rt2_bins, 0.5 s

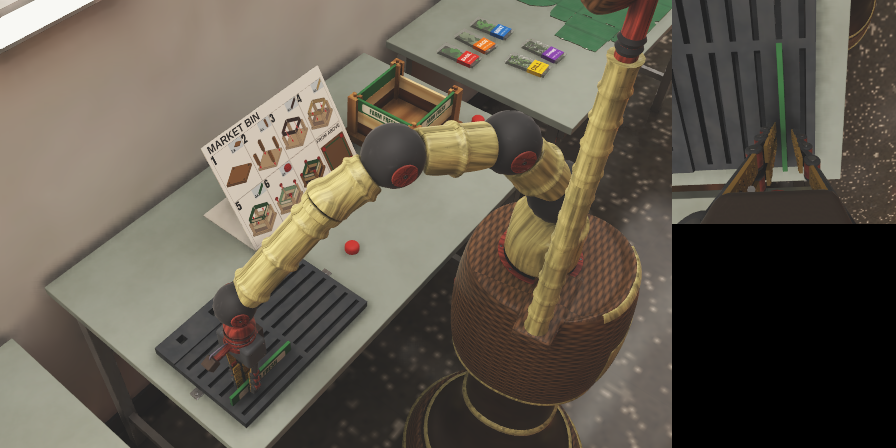R 467 513 869, 0 0 -100, -99 17 0, 24. Base. Camera -118 1140 2306, 34 -57 -75, -86 -50 0

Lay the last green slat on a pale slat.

0 128 128 128 128 128 128 255 128 128 128
